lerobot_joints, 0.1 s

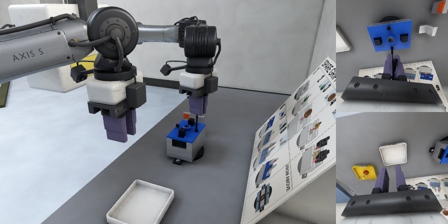R joints 89 67 -78 111 94 -101 44, 464 -367 185, 0 0 -100, -1 100 0, 19. L joints 91 -3 -88 71 91 -92 54, 534 -118 142, 0 0 -100, 34 94 0, 5. Torso joints 284. Base. Camera 701 -684 390, -38 83 -40, 91 41 -2
{"right_j1.pos": 89.3, "right_j2.pos": 67.1, "right_j3.pos": -78.1, "right_j4.pos": 111.1, "right_j5.pos": 93.9, "right_j6.pos": -100.9, "right_j7.pos": 43.7, "right_grip.pos": 21, "left_j1.pos": 91.5, "left_j2.pos": -2.8, "left_j3.pos": -88.1, "left_j4.pos": 71.0, "left_j5.pos": 90.6, "left_j6.pos": -92.2, "left_j7.pos": 53.7, "left_grip.pos": 5, "t1.pos": 283.7, "forward.pos": 0.0, "left.pos": 0.0, "turn_left.pos": 0.0}

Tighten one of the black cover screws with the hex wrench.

{"right_j1.pos": 89.3, "right_j2.pos": 67.2, "right_j3.pos": -78.1, "right_j4.pos": 111.2, "right_j5.pos": 93.9, "right_j6.pos": -100.8, "right_j7.pos": 43.7, "right_grip.pos": 21, "left_j1.pos": 91.2, "left_j2.pos": -2.8, "left_j3.pos": -88.1, "left_j4.pos": 71.0, "left_j5.pos": 90.4, "left_j6.pos": -92.1, "left_j7.pos": 24.1, "left_grip.pos": 0, "t1.pos": 284.3, "forward.pos": 0.0, "left.pos": 0.0, "turn_left.pos": 0.0}
